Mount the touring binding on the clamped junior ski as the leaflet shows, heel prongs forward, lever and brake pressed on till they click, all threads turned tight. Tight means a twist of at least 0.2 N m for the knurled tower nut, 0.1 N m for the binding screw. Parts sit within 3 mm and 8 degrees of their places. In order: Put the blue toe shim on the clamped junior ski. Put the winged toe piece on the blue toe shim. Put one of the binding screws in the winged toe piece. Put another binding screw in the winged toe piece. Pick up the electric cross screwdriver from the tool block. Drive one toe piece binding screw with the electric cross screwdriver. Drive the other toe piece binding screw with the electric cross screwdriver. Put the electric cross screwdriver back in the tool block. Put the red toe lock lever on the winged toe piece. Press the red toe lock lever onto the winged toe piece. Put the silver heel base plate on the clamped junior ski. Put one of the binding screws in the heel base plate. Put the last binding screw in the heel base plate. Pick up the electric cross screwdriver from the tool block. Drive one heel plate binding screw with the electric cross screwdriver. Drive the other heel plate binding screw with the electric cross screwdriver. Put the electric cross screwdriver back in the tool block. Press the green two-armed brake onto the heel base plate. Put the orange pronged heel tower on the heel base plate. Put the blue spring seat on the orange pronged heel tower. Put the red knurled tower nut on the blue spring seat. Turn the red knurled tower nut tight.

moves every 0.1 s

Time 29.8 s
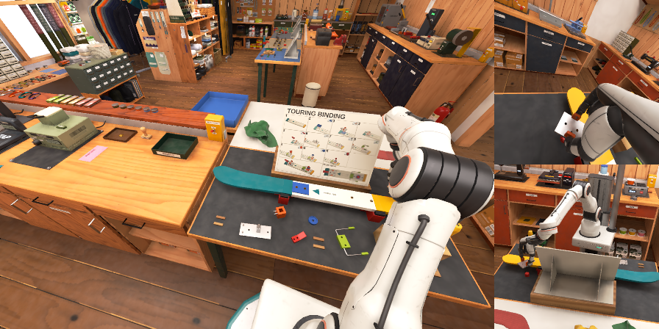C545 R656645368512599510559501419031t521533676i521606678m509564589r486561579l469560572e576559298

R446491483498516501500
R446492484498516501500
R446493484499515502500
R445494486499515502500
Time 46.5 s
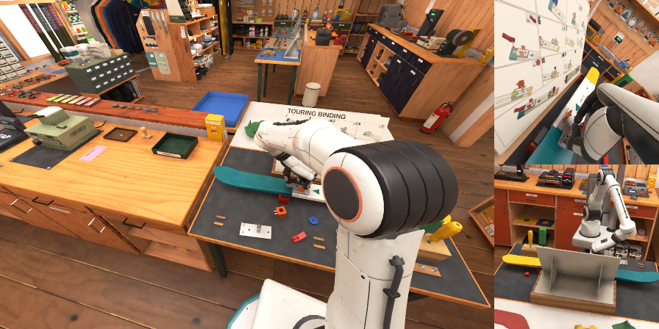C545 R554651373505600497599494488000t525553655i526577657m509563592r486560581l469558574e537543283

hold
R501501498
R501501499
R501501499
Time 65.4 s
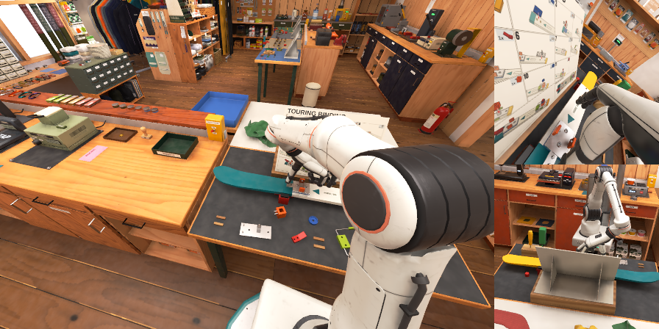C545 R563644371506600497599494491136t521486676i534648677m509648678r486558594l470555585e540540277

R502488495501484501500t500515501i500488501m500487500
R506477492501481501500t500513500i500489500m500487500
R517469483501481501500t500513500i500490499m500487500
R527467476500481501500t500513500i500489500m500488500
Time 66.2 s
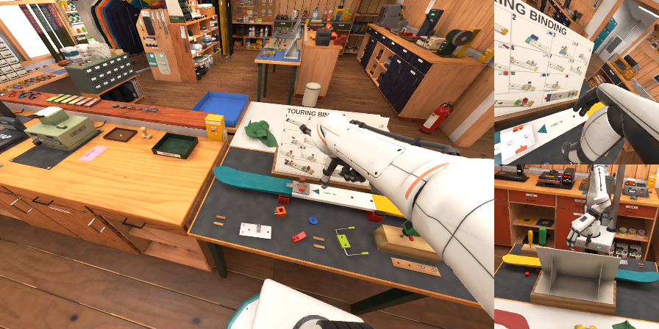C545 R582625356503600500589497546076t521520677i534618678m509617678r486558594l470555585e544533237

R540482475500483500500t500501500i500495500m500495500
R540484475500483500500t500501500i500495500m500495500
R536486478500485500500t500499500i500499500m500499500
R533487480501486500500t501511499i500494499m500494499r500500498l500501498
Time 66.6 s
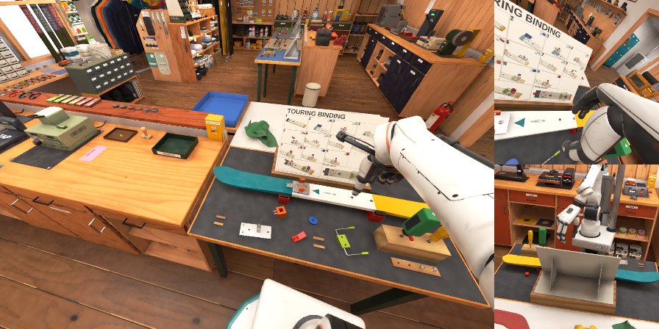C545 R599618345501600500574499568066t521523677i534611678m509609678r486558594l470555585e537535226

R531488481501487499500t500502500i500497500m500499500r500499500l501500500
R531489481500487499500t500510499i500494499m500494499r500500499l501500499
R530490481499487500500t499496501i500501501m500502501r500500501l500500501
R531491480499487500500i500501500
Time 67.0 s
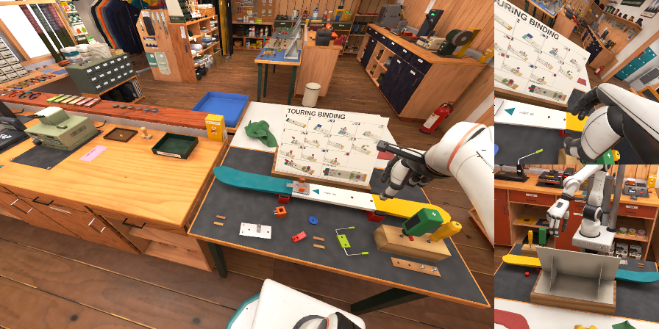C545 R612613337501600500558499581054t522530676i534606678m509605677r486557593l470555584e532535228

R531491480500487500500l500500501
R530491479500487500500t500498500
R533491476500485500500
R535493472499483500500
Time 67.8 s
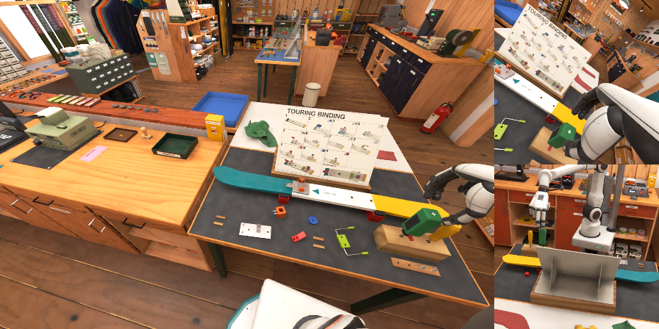C545 R636611318500600501524499597062t521525677i534608678m509608678r486557594l470555585e540533242

hold
hold
hold
hold
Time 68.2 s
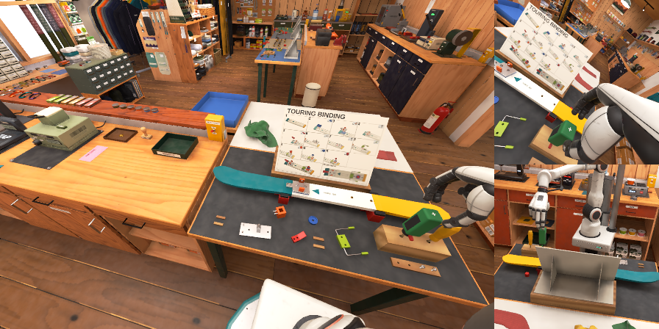C545 R636612317500600500523500597062t521525677i534608678m509608678r486557594l470555585e540533242

hold
R499500500
hold
R499500500
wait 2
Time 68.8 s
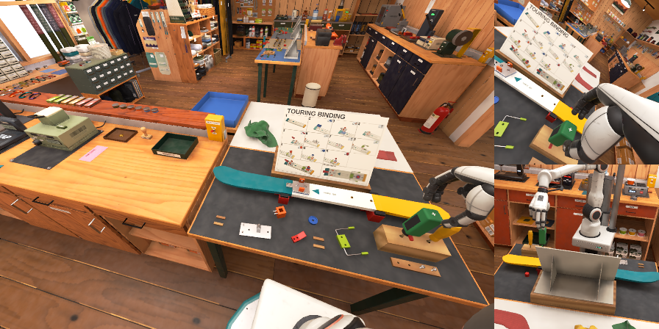C545 R636612317500600500523500597062t521525677i534608678m509608678r486557594l470555585e540533242

R500514499
R500528499
R501536499499500500500
R500536499
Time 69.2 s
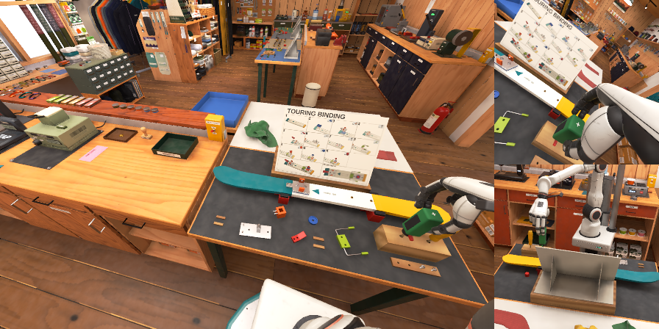C545 R636624317500600499523501597062t521525677i534608678m509608678r486557594l470555585e542533243

R499529499
R500518500
R500508500
hold
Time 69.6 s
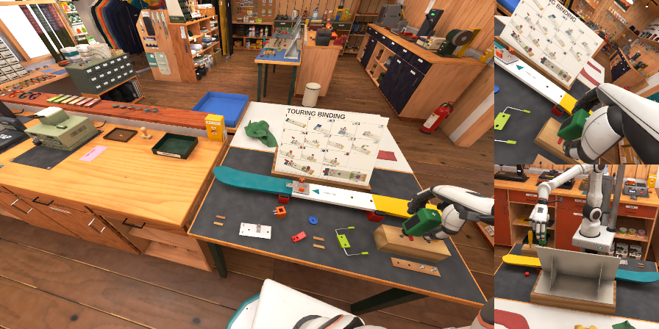C545 R636631317500600499523501597062t521525677i534608678m509608678r486557594l470555585e545533244

hold
Rt500504500i500498500m500497500
Rt500506500i500496500m500495500
Ri500496500m500495500
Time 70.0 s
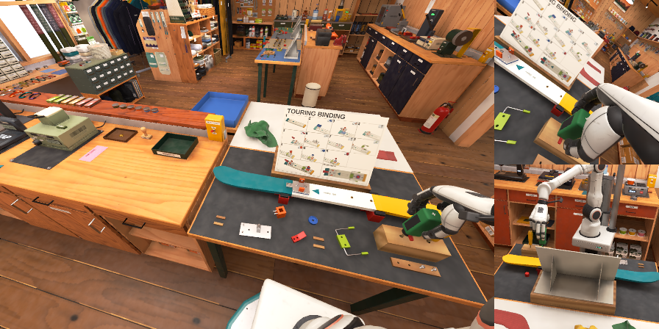C545 R636631317500600499523501597055t521529677i534605678m509605678r486557594l470555585e544533244

Rt500505500i500496500m500495500
Rt500505500i500496500m500495500
Ri500496500m500495500
Rt500505500i500496501m500495500
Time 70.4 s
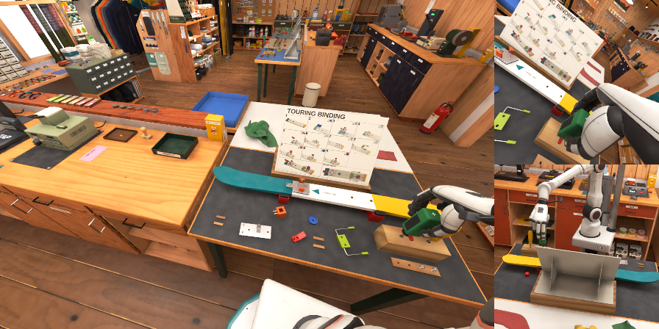C545 R636631317500600499523501597044t521534677i534600678m509599678r486557594l470555585e544533244

Rt500505500i500496501m500495500
Rt500505500i500495500m500499500
Rt500500499i500493500
Rt500507498i500495498m500495498
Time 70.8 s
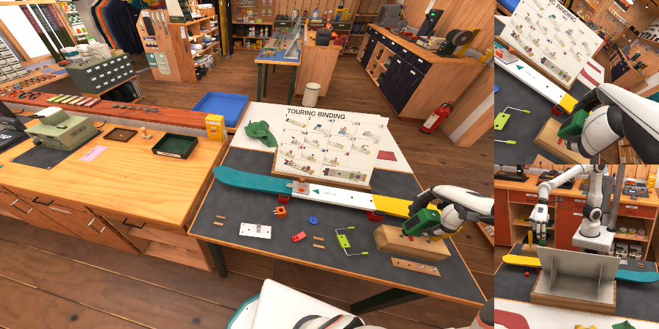C545 R636631317500600499523501597040t521536677i534596679m509598678r486557594l470555585e544533244

Rt502523494i499488497m499487496r499500497l500501497
Rt504538488i498483495m499482494r500500496l501500496
Rt505542485i497480494m499481493r500500496l501501496
Rr500500496l501501496
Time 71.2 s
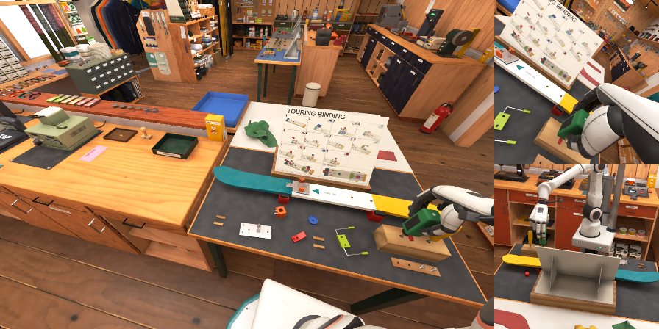C545 R636631317500600499523501597036t521539676i534595678m509596678r486557590l470556581e544533244

Rm499480492r500500496l501501496
Ri497479494r500500496
Rr500501496l500501497
Rr500501496l500501497
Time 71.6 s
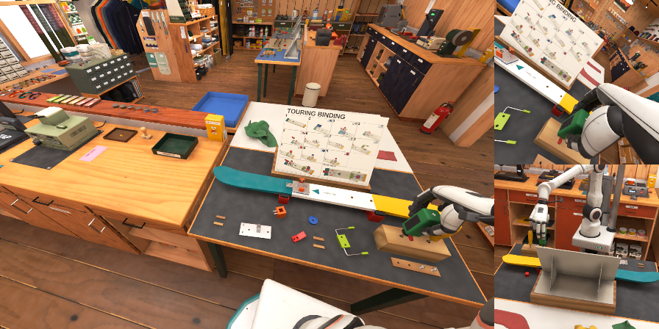C545 R636631317500600499523501597036t521539676i533596678m509596678r486557585l470557577e544533244

R500497499
R500483499r499501496l500501497
R500467500
R498453501
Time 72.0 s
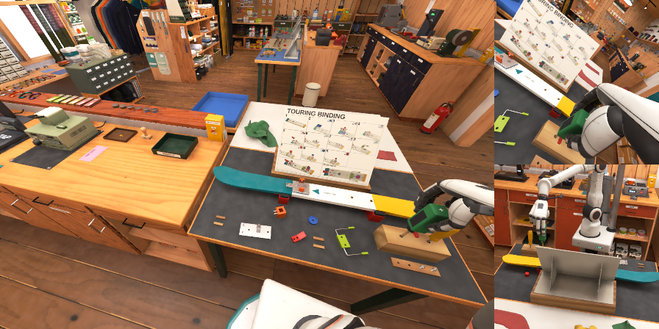C545 R636624317500600499523501597036t521539676i533596678m509596678r486558581l469559573e542533243

R493450504r500502499l500501499
R479459514
R464473525
R456484530r499502499
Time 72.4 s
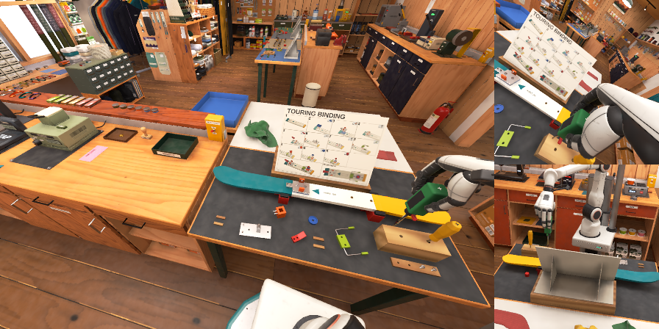C545 R625607325501600499524501597036t521539676i533596678m509596678r486560580l469560572e536534238

R455489529
R455492529
R455493530
R454494530500499501500
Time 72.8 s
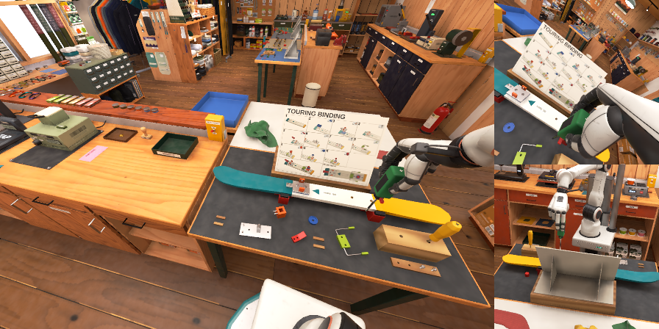C545 R608605337501600498524502597036t521539676i533596678m509596678r485561579l469560572e532535231

R455495529
R455496530
R454496531501500501500
R454497531
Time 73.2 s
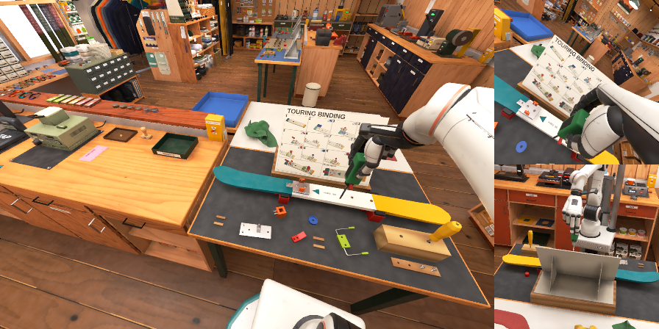C545 R588603350501600497523503597036t521539676i533596678m509596678r485561579l469560572e536535227

R454498531
R454499531
R456501530
R456503530
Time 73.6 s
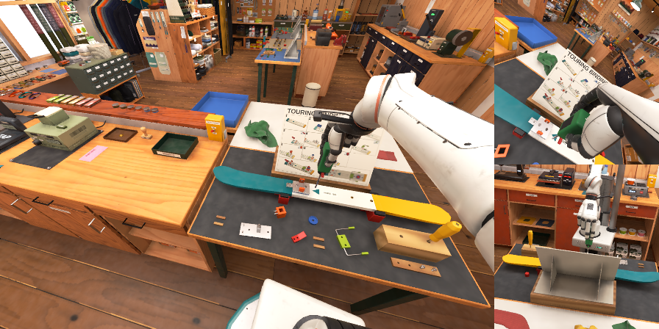C545 R566604365501600497524502597036t521539676i533596678m509596678r485561579l469560572e542534231

R459506529
R470511521
R482514513t503540485
R493509505501500501500
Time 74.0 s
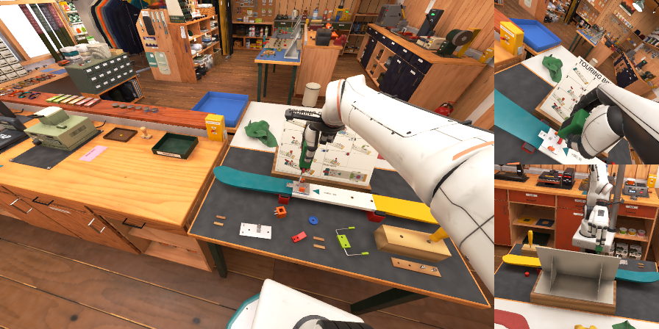C545 R554609374501600497523502597036t521539676i533596678m509596678r485561579l469560572e545533239

hold
R501498499
hold
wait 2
R501498499
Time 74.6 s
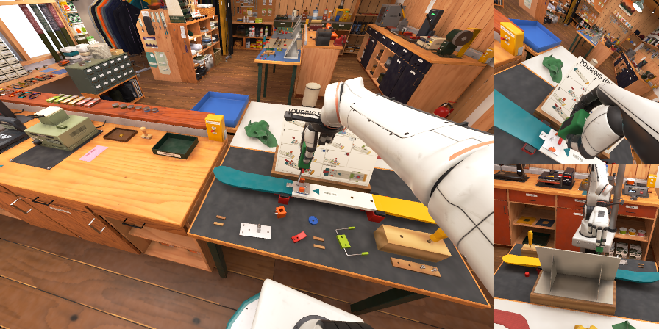C545 R554609374500600498524502597035t521539676i533596678m509596678r485561579l469560572e545533239

hold
R501498499
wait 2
R501501498
R501504498500500501500
R501504498
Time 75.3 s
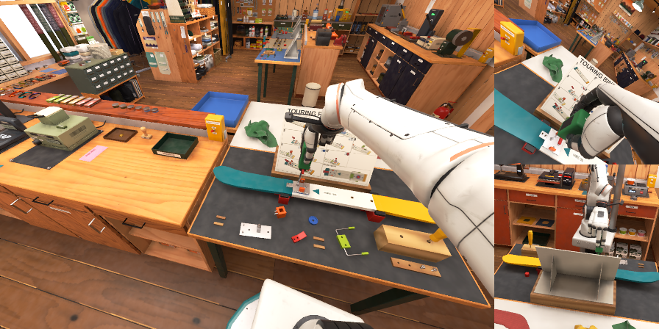C545 R554610374500600498523502597035t521539676i533596678m509596678r485561579l469560572e545533239

R501502498
R501501499
R501501499
R501503499
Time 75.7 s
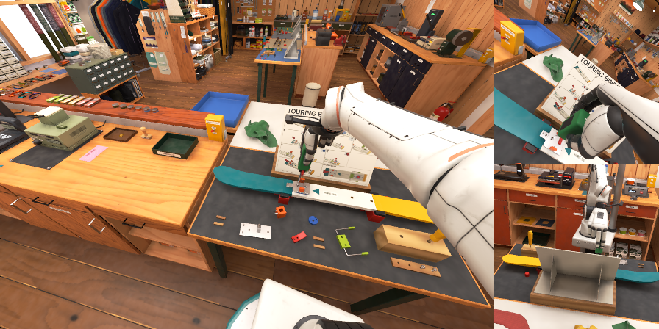C545 R554611374499600498523502597035t521539676i533596678m509596678r485561579l469560572e545533239

R500503499
R500504499
R500505499
R501506498
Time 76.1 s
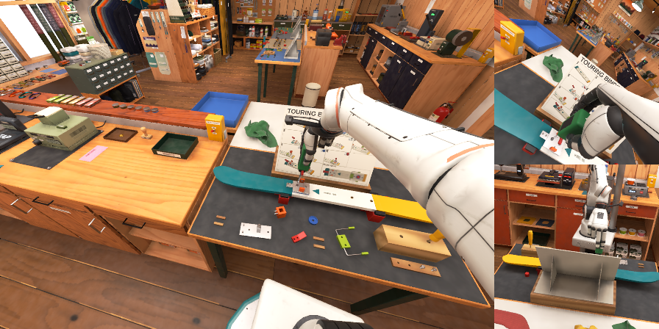C545 R554612374499600499523502597035t521539676i533596678m509596678r485561579l469560572e545533239

hold
hold
hold
hold
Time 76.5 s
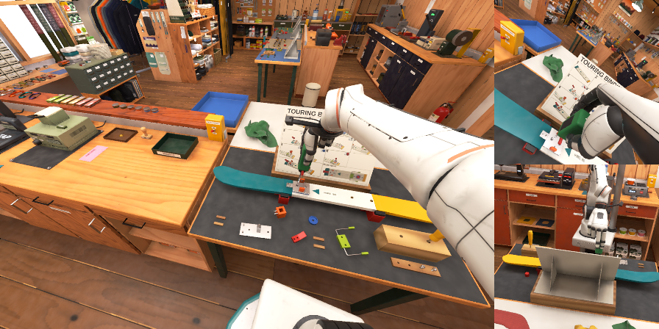C545 R554612374499600499523501597035t521539676i533596678m509596678r485561579l469560572e545533239

hold
hold
Rt504539486
hold
